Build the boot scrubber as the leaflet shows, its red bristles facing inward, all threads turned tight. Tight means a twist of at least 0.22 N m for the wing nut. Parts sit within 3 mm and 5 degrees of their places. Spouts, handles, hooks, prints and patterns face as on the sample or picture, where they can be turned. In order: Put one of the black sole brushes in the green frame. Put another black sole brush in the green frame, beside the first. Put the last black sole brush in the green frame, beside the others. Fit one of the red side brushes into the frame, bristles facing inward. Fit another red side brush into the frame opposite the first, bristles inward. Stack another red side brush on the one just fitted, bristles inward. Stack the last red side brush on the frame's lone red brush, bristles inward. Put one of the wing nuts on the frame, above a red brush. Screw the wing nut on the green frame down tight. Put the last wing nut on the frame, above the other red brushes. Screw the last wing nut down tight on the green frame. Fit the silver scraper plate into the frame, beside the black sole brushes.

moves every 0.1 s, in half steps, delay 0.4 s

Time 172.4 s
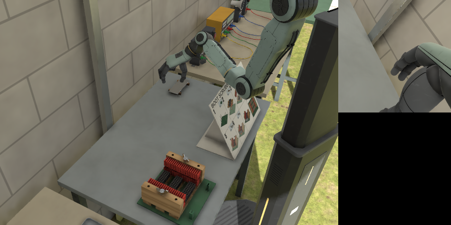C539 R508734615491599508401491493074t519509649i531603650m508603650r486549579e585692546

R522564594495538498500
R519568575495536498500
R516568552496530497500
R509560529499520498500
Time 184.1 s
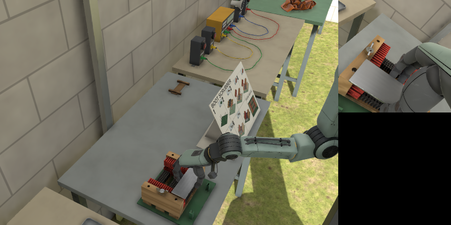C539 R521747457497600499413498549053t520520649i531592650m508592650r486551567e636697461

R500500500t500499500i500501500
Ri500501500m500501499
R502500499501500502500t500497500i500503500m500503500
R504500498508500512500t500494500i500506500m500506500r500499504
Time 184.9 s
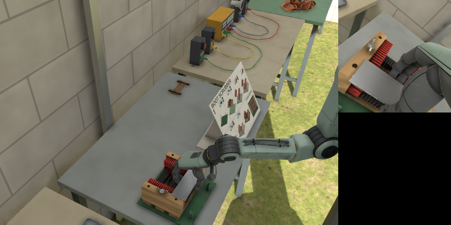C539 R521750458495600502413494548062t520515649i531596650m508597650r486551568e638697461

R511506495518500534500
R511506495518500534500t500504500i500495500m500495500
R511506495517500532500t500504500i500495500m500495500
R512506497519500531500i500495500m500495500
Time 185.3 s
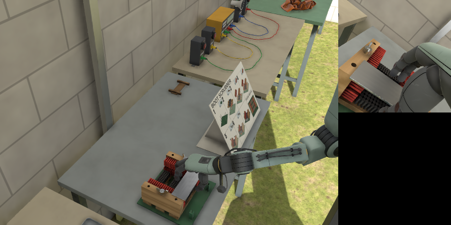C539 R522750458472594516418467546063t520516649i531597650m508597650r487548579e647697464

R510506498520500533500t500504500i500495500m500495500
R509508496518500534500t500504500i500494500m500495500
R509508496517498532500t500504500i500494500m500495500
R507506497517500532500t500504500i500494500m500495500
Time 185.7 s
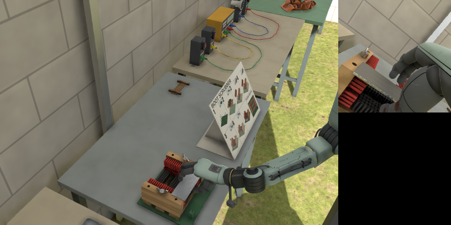C539 R524750457450581529429442540052t520520649i531591650m508591650r486548579e651697467

R507506497517500532500t500505500i500494500m500495500
R507506497518500529500t500505500i500494500m500495500
R505506497515500528500t499505500i500494500m500495500
R504504498509500520500t499505500i500494500m500495500
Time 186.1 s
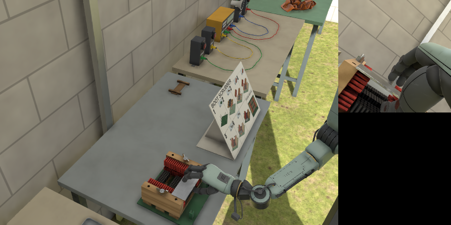C539 R525751457431561539446421530041t520525649i531584650m508585650r486548580e648697466

R500502500t500505500i500494500m500495500
Rt500506500i500494500m500495500
R501500502500500500500t500506500i500494500m500495500
Rt500506500i500494500m500495500
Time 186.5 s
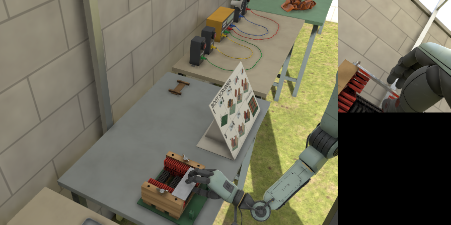C539 R526751456420541544464409520028t519530649i531577650m508579650r486548580e639697461

Rt500506500i500494500m500495500
Rt500506500m500495500
Rt500506499i499499499m500495500
Rt500506500i499500499m500495500
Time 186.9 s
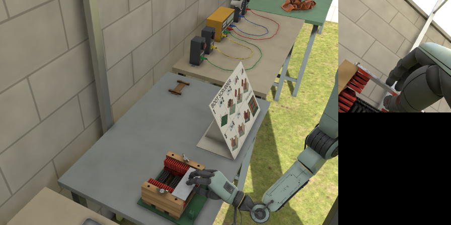C539 R526751456420541544464409520015t520537649i531570650m508573650r486548580e639697461

Rt500505500m500495500
Rt500501499i500497499m500499499
Rt500506497i499494498m500497497r500500499
Rt501512495i499492497m500494496r500500496
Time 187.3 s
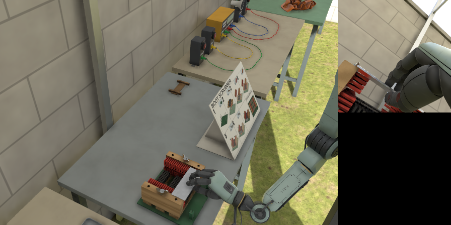C539 R526751456420541544464409520005t520544649i531569650m508568650r486548580e639697461

R500494500t502520492i498489496m499490495
R500482500t503525490i497486495m499487494r500500496
R500468500500500496500r500500497
R502454499496500491500r500500497
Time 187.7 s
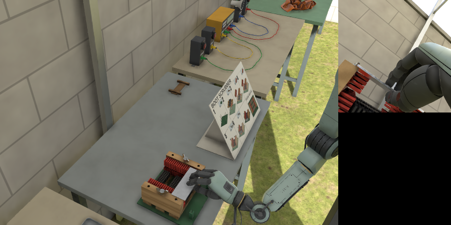C539 R526751456420541544464409520003t520545648i531567650m508567649r486549578e639697461

R502448495493500485500r500501497
R504448489494500478500r500501497
R508450485495500476500t503521491m499488493r500501497
R512452479497500470500
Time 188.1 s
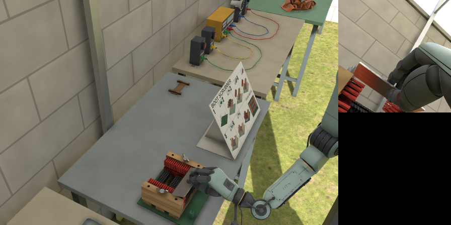C539 R526745456422545544461410521000t520549647i530566650m508566649r487549574e645697465

R516456473497500466500r500501497
R519470474494500463500
R518488483488502459500
R515502491482504457500r500501499
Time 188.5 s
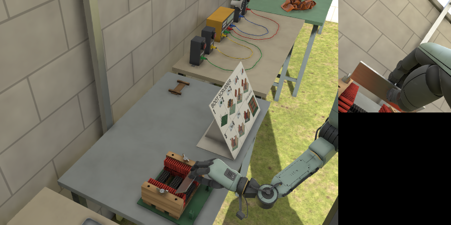C539 R528735453433561542444421525000t520549647i530566650m508566649r486550570e653696471

R510516502473504457500
R507530515468506460500
R503540521466508465500
R499548522466508470500
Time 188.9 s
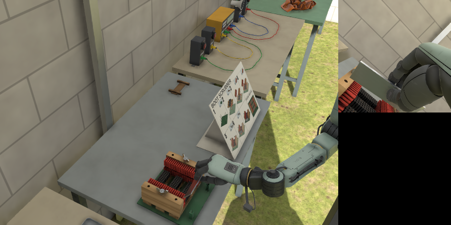C539 R533733449456582536423445532000t520549647i530566650m508566649r486551568e654696472

R498548519472508478500
R499544512482506484500
R501534506491502491500
R499520503496500497500
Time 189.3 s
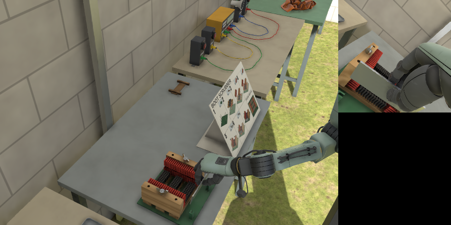C539 R535743452483598514414478546000t520549647i530566650m508566649r486551567e652697467

R500508500t502520492i497486494m499487493
R500500500500500500500
hold
hold
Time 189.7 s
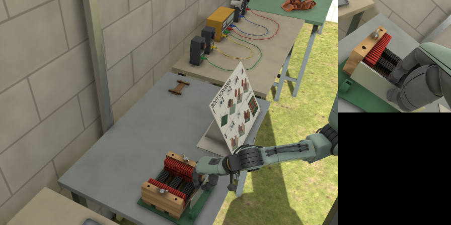C539 R535751453491599505414490550000t520549647i530566650m508566649r486551567e650697465

R503502501501496502500
R504504500502492504500
R504506500502492504500
R503504501
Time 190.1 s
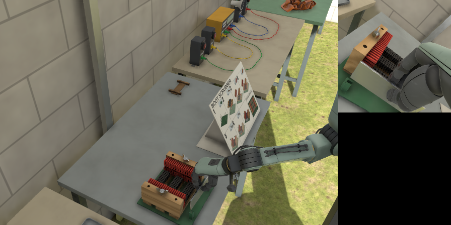C539 R535751453491599505414490550000t520549647i530566650m508566649r486551567e650697465

R502502499
hold
hold
hold
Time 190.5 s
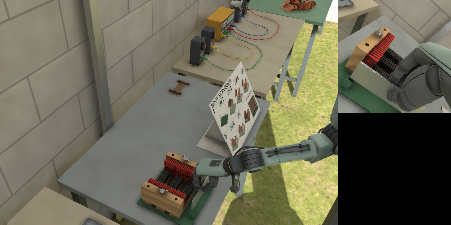C539 R535753453489599506412488545000t520549647i530566650m508566649r486551567e652697466

R501500502
R500502500
R500504500
R497506499
R498506501
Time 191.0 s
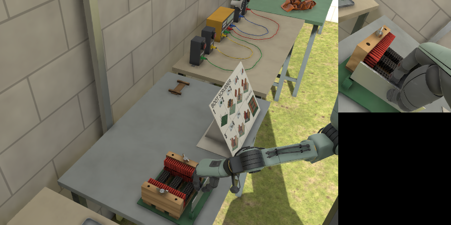C539 R535753453489599506412488545000t520549647i530566650m508566649r486551567e653697466

R500506500
R502506499
R502506499
R500506500
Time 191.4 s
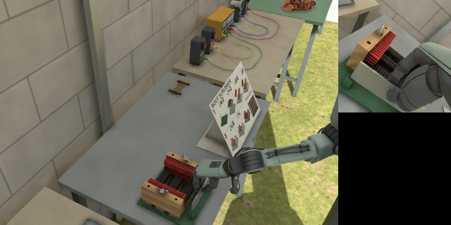C539 R535754453489599506412488545000t520549647i530566650m508566649r486551567e652697465

hold
hold
hold
R503504501t502519492i498486494
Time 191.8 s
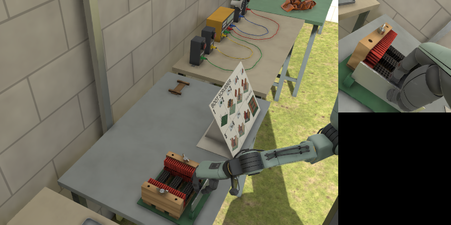C539 R535756453489599506412488545000t520549647i530566650m508566649r486551567e652697465

R503512501
R500520500
R500524500
R500520500
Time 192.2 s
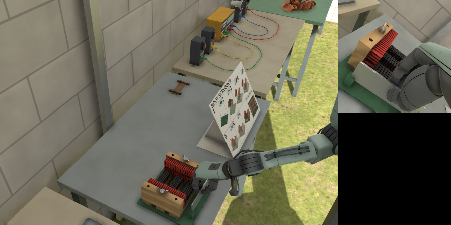C539 R535757453489599506412488545000t520549647i530566650m508566649r486551567e652697465

R500516500t501514495i498490496m499490495
Rt500505499i500497499m500496499
Rt500499500i500501500m500501500
R500498500
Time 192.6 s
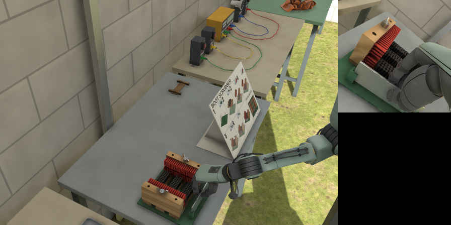C539 R535762453489599506412488545000t520549647i530566650m508566649r486551567e652697465

Rt500500499i500501500m500501499
Rt500500499i500501500m500501500
Rt500498500i500503500m500503500
Rt500492501i500507500m500508500r500499503
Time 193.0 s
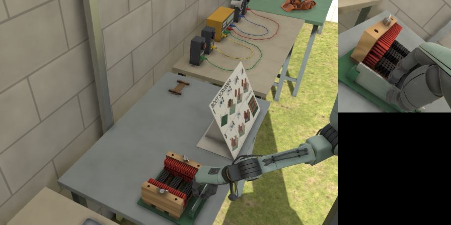C539 R535763453489599506412488545002t520546647i530568650m508567650r486551567e651697465

Rt500489501i500508500m500508500r500497507
Rt500492501r500497509
Rr500498508
Rr500500505
Rr500500503
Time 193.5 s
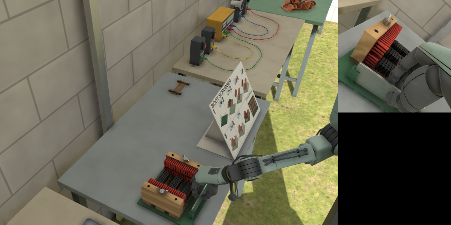C539 R535763453489599506412488545015t519540648i530574650m508574650r486550570e651697465

hold
Rr500500501
hold
hold
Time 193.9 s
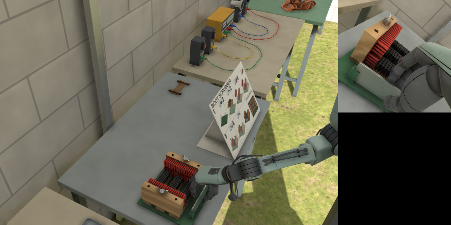C539 R535763453489599506412488545021t519536648i531577650m508576650r487548579e651697465

R500486500
R500466500t500498500i500502500m500502500
R500440500t500494500i500505500m500506500
R500416500t500491500i500508500m500509500
R500408500t500489500i500510500m500511500
R502412499t500489500i500511500m500511500
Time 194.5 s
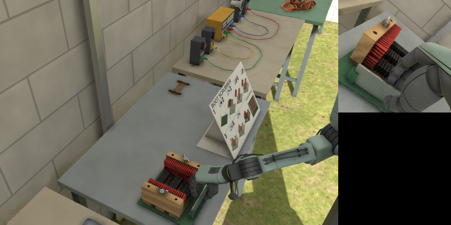C539 R535759453489599506412488545022t519536648i530577650m508577650r486548579e652697465

R500426500t500489500i500511500m500511500
R500444500
R500462500
R497476499
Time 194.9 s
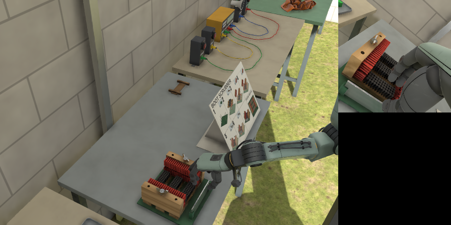C539 R535740453489599505412487545045t519524648i531588650m508589650r486548579e652697465

hold
R500498500
hold
hold
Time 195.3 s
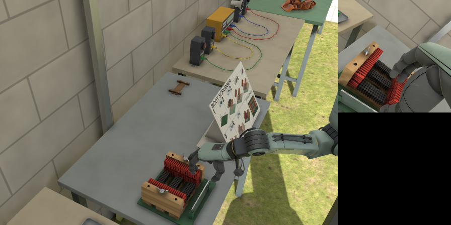C539 R535731453489599506412488545059t519517648i531595650m508596650r486548579e650697465

hold
hold
hold
hold
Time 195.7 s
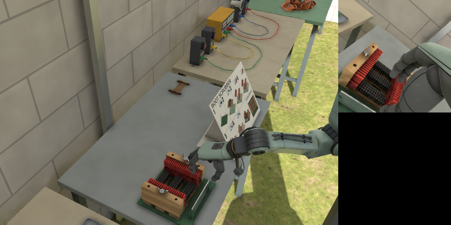C539 R535731453489599506412488545060t519517648i531595650m508596650r486548579e650697465

hold
hold
hold
hold
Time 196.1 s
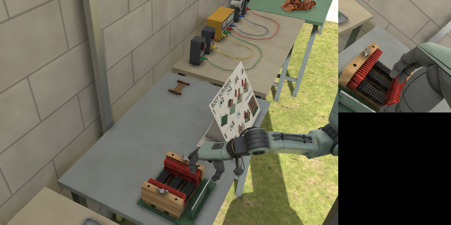C539 R535731453489599506412488545060t519517648i531595650m508596650r486548579e650697465

done
